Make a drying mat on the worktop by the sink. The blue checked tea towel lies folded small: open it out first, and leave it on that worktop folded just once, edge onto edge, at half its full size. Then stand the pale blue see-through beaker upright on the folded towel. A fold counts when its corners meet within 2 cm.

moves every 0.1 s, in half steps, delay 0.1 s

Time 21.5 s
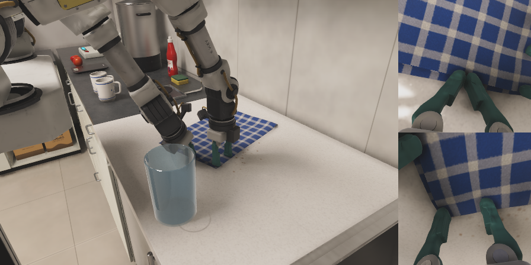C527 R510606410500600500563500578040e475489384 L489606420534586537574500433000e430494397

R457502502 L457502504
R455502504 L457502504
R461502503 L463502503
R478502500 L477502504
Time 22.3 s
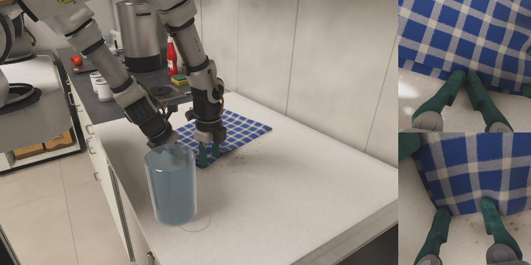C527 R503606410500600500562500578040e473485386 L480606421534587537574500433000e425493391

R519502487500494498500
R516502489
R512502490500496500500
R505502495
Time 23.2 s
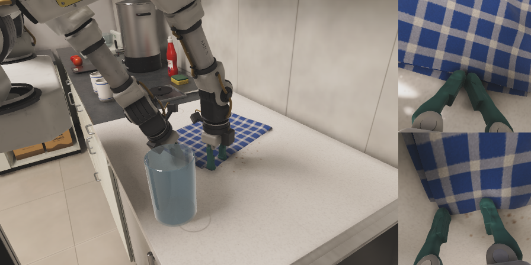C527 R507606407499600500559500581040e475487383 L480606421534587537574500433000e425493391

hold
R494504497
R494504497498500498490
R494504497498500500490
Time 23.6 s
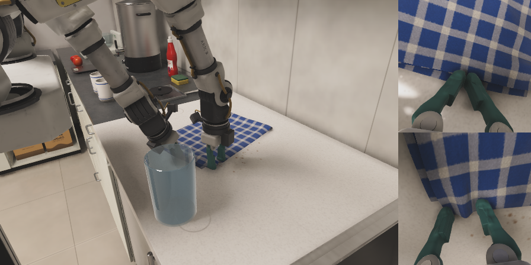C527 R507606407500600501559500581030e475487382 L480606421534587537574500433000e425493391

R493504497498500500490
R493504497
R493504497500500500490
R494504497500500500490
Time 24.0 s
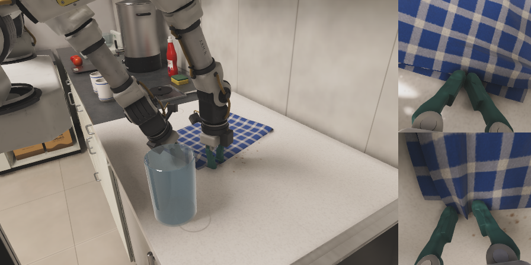C527 R506606406500600500559500581016e475486383 L480606421534587537574500433000e425493391

R494502497500500500495
R494502497500500500495
R494500497
R494500499
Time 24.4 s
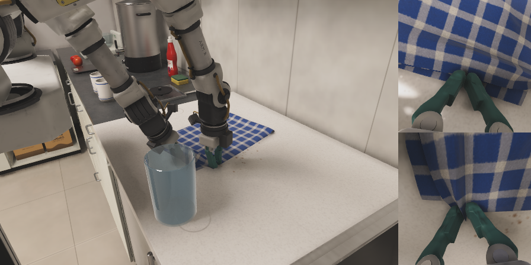C527 R506607406500600500559500581004e475486382 L480606421533587537574500433000e425493391

hold
hold
hold
R503472507506512491500
R512442514513526482500 L498502502500500500540
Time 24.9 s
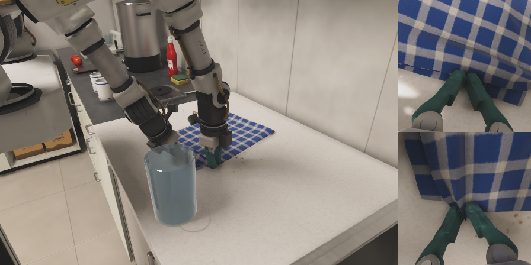C527 R505606406500600501559499581004e475486382 L480606421533587537574500433000e425493391

R524408527525538476500 L496496501
R532392538529544473500 L496488499
R543384551531544473500 L497470495498496500500
R550386560530542479500 L499454494492490499500
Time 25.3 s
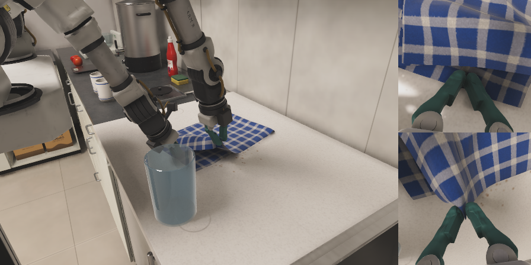C527 R511588412519597514576476561004e468473381 L480605421533587537574500433003e424492391

R546408559527540487500 L510460490481470494500
R537432554523536494500 L523478486469450492500
R532450549521532498500 L533492486463436493500
R530456544518530499500 L535494486462434495500
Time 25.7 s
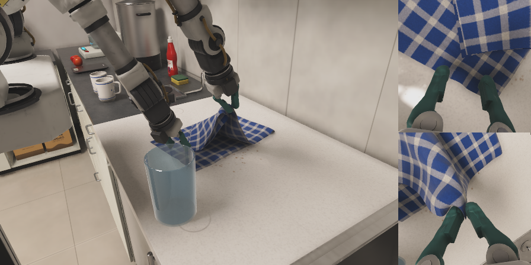C527 R520572422532592524586461533004e461465381 L482598418528591532588489454040e426484398

R529456542518530499500 L534494484464432497500
R527456542518530499500 L532492483467432500500e531508563
R525454543520530500500 L532492483469432502500
R525456543520530500500 L533494486471430503500
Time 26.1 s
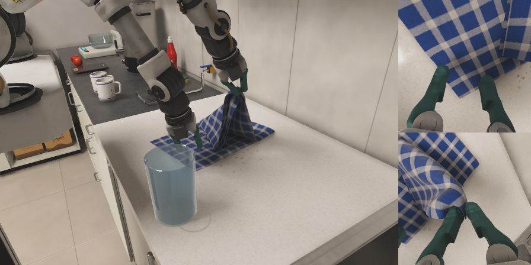C527 R526563431538588529590458509004e459464383 L490597415517596520598482502040e433484410

R526456544520528500500 L534494484473430505500
R527458542520528500500 L532494483474432507500
R525458539520526502500 L529492485478434508500
R520464534518522501500 L525494488482442509500
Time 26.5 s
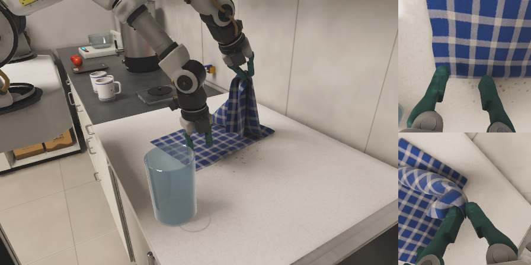C527 R532555439543584533590459485004e457464386 L497596412506599508586491551040e437489418

R516470525514518501500 L518496489486456508500
R509480518510512500500 L511496494491470504500
R502488511 L505496497496484501500
hold
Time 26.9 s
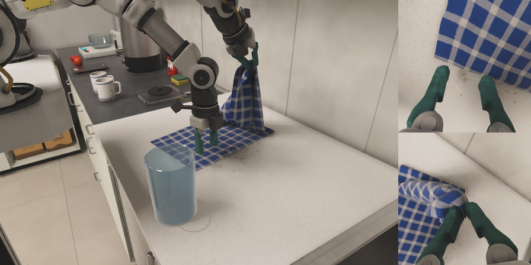C527 R535550444546581535588462472004e456465389 L501596410500600501568499573040e439495420

L498498500
hold
hold
hold
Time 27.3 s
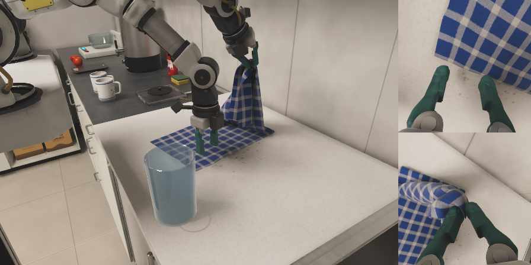C527 R535550445546581535588462472004e456465389 L501596410500600500567500574040e439495420

hold
hold
hold
hold
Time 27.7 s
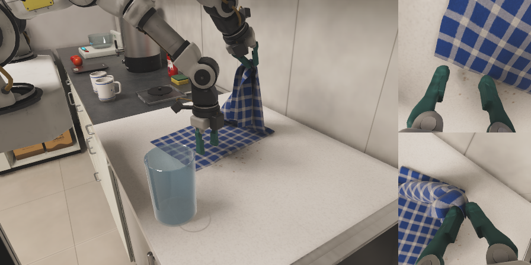C527 R535550445546581535588462472004e456465389 L501596410500600500567500574040e439495420

hold
hold
R498498500500502500500
hold
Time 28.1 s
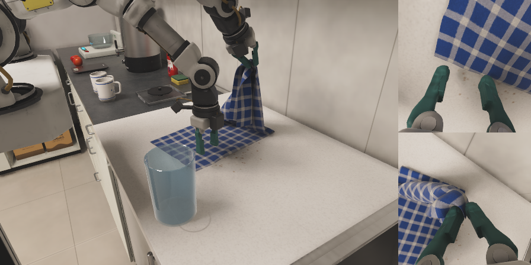C527 R535550445546581535588462472004e456465389 L501596410500600500567500574040e439495420

hold
hold
hold
hold
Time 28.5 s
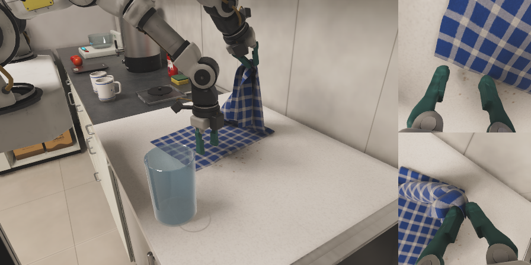C527 R535550444546581535588462471004e456465389 L501596410500600500567500574040e439495420

hold
hold
hold
hold
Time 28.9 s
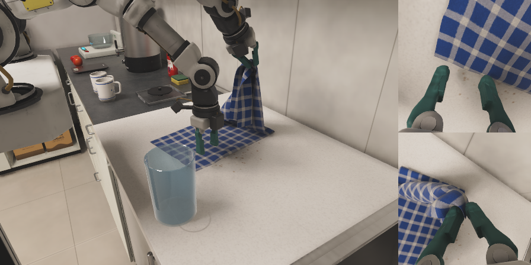C527 R535550444546581535588462471004e456465389 L501596410500600500567500574040e439495420

hold
L491510492500512500500
L484524485500522500500
L479534480500530500500
L481536480500528500500
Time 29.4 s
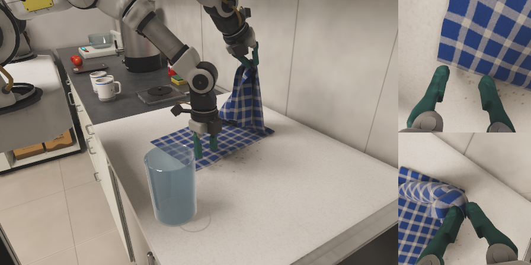C527 R535550444546581535588462471004e456465389 L499599408500600500574500567040e439496420

L486534487500520500500
L493528495
L496520501
L496512501500500500491
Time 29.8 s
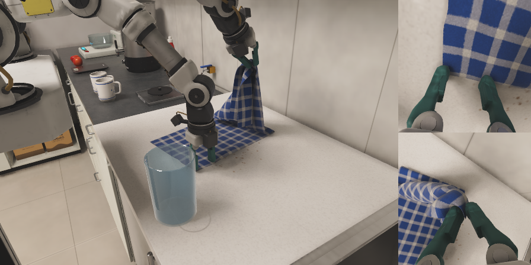C527 R535550444546581535588462471004e456465389 L498605406500600500581500558040e440500418

R496496501 L496504501
L496504499500500500490
L494504499
L494504499500498500490
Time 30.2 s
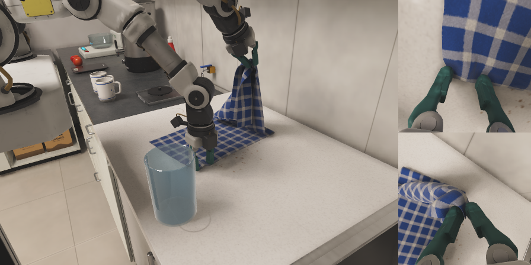C527 R535550445546581535588462471004e456465389 L497606406500600500581500558030e440502418

L494504499500498500490
L494504499500500500490
L492504499500500500490
L492502499500500498494
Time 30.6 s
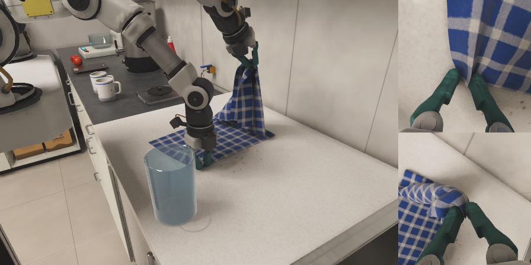C527 R535550445546581535588462471004e456465389 L497606405500600500581500558011e440502418

L492502499500500500495
L493502497500500500500
hold
L493502497
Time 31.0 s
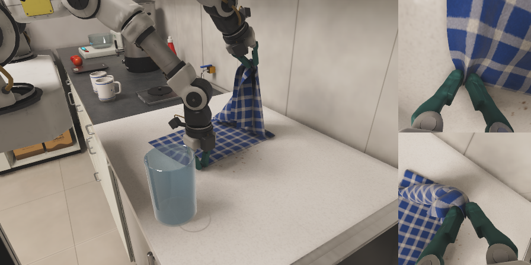C527 R535550445546581535588462471004e456465389 L496607405500600500581500558004e440501418

L493500497
L493500497
hold
hold
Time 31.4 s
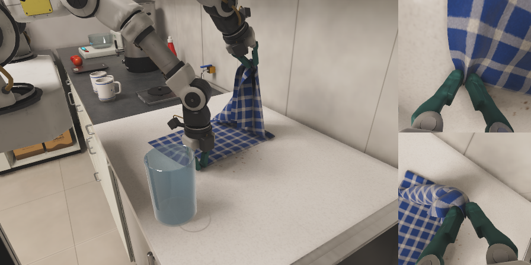C527 R535550445546581535588462471004e456465389 L495606404500600500581500558004e440500417

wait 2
R498498498502502500500 L493498503500502500500
R506496487507512503500 L484482519503512496500
R513494472515526507500 L472460542506524491500
R523490455522542512500 L462434564510536488500
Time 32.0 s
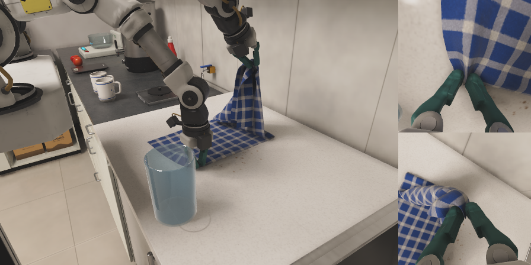C527 R537550443547581535587465466004e456465388 L494605407502600501584498554004e439498418

R527490444530552516500 L450420580513546486500
R532488437536560517500 L444412591517552485500e455388534
R534490435536562517500 L446410596521556486500e445396534
R536490436537562517500 L453410601523556488500
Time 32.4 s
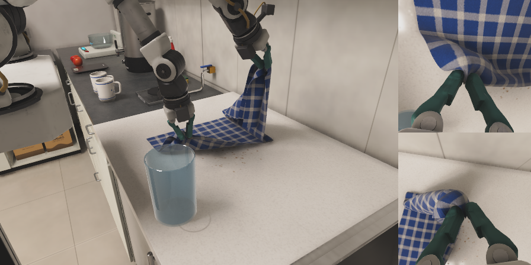C527 R543548432551579534571484431004e458463384 L485589422514599508596485525004e433477422

R537490434539560518500 L462412607524556490500
R537492432540560516500 L473418615528554491500
R535494433540560516500 L486422619530554491500
R535498433542560516500 L499428624530554491500
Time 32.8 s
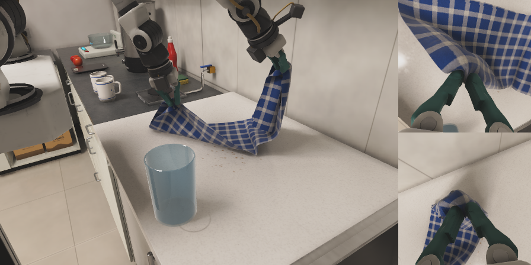C527 R550547419556576532536513408004e460463379 L478573443526595517596477484004e421461429

R534498435542558516500 L511434628532552494500
R532500439540554514500e519508475 L523442630532548494500
R531500441540552514500 L533446630532546494500
R531502441540552514500 L537452631533544496500
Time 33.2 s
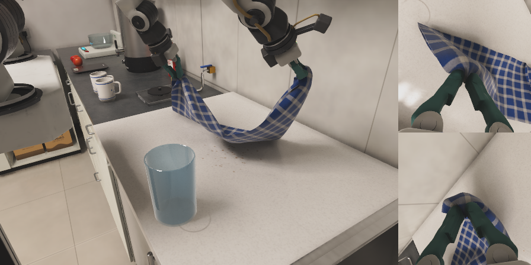C527 R558547406560574531496541409003e464463373 L481560468538589525583479448003e413454439

R531502441541550512500 L539454629533542496500
R528502446537546511500 L537456619531538498500
R523500451533540508500 L533458606529532497500
R517500463527530507500 L526468580525524498500
